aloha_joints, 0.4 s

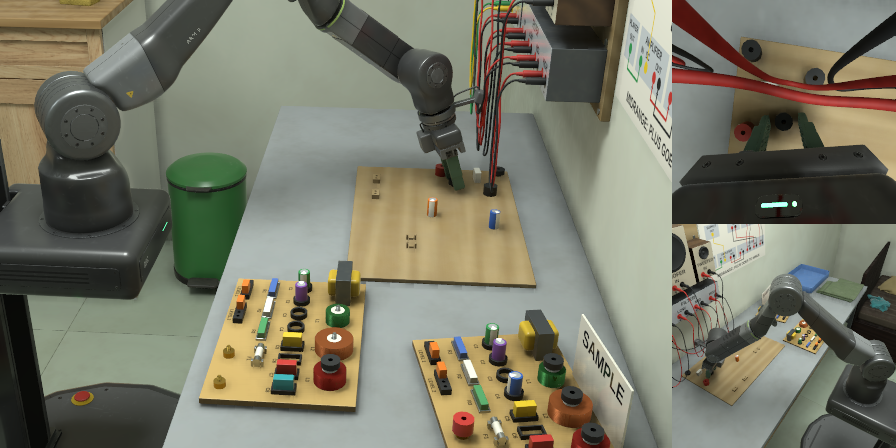R joints -29 59 68 -8 36 20, 690 256 26, 30 8 -95, 25 -97 0, 40. Torso joints 405. Base. Camera 565 -1333 735, -6 89 -46, 100 7 1
[-0.506, 1.032, 1.181, -0.131, 0.628, 0.352, 0.36, 0.405, 0.000, 0.000, 0.000]

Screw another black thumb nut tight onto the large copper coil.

[-0.506, 1.033, 1.181, -0.132, 0.629, 0.351, 0.17, 0.405, 0.000, 0.000, 0.000]
